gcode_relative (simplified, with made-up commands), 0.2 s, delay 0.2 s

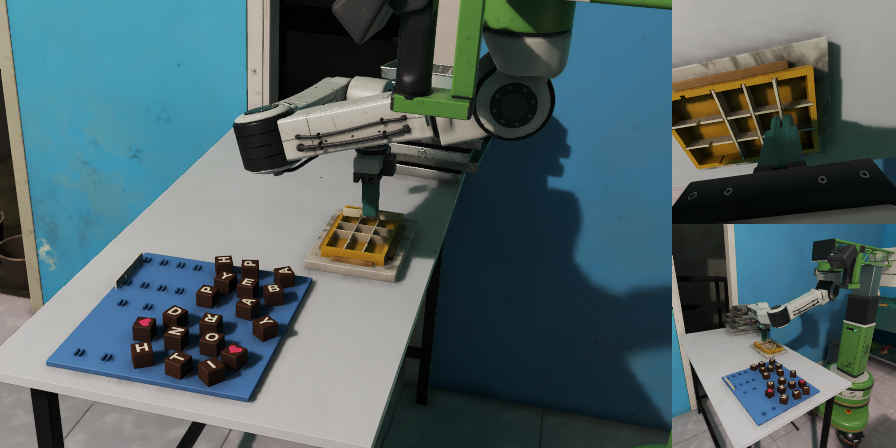R 578 -305 58, -4 0 -100, -1 -100 0, 1. Base. Camera 289 1256 811, 20 -87 -45, -97 -24 4

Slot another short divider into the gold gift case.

G91 G1 X-0.3 Y-0.1 Z-4.8 A0.0 B-1.6 C0.0 S0.0
